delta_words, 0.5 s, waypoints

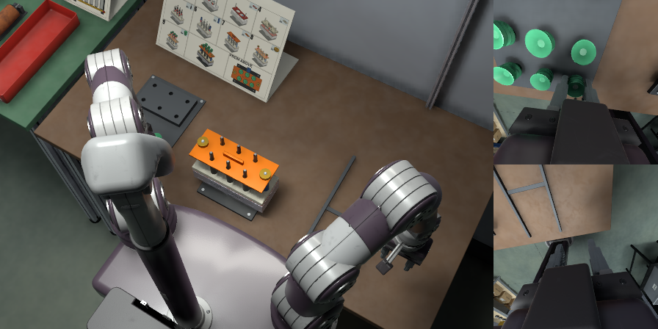R 295 1329 451, -1 100 -1, 86 0 -51, 46. L -340 1532 833, 0 100 -1, 86 0 -51, 30. Base. Camera 1573, -3 89 46, 100 3 0

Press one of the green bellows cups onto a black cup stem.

R up 1 near 1 L right 108 up 145 near 27 close 30
